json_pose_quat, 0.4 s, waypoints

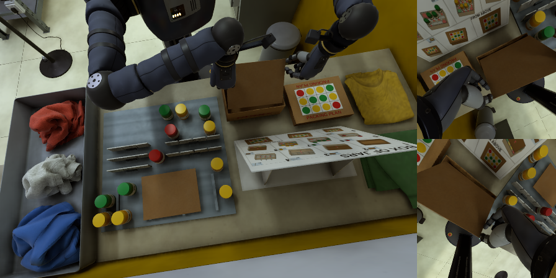R 394 12 181, -66 23 -71, 66 -28 -70, 4, tips 15 33 124, 15 60 126, 6 44 75, -10 40 66, -21 39 59. L 471 217 168, -73 -5 -68, -66 28 70, 3, tips 14 -34 124, 15 -60 126, 7 -44 73, -10 -41 64, -22 -39 58. Base. Camera 729 -193 733, -27 8 -96, 47 88 -6
{"right": {"position": [0.394, 0.012, 0.181], "rotation": [0.304, -0.767, -0.519, 0.225], "gripper": 0.004, "thumb": [0.015, 0.033, 0.124], "index": [0.015, 0.060, 0.126], "middle": [0.006, 0.044, 0.075], "ring": [-0.010, 0.040, 0.066], "little": [-0.021, 0.039, 0.059]}, "left": {"position": [0.471, 0.217, 0.168], "rotation": [0.333, 0.558, -0.726, -0.224], "gripper": 0.003, "thumb": [0.014, -0.034, 0.124], "index": [0.015, -0.060, 0.126], "middle": [0.007, -0.044, 0.073], "ring": [-0.010, -0.041, 0.064], "little": [-0.022, -0.039, 0.058]}, "base": [0.000, 0.000, 0.000]}

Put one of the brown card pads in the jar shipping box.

{"right": {"position": [0.397, 0.010, 0.154], "rotation": [0.305, -0.767, -0.519, 0.222], "gripper": 0.003, "thumb": [0.018, 0.034, 0.124], "index": [0.015, 0.061, 0.125], "ring": [-0.010, 0.040, 0.067], "little": [-0.021, 0.039, 0.060]}, "left": {"position": [0.472, 0.211, 0.156], "rotation": [0.311, 0.567, -0.725, -0.238], "gripper": 0.001, "thumb": [0.015, -0.034, 0.124], "index": [0.016, -0.059, 0.125], "middle": [0.007, -0.044, 0.072], "little": [-0.021, -0.039, 0.058]}, "base": [0.000, 0.000, 0.001]}
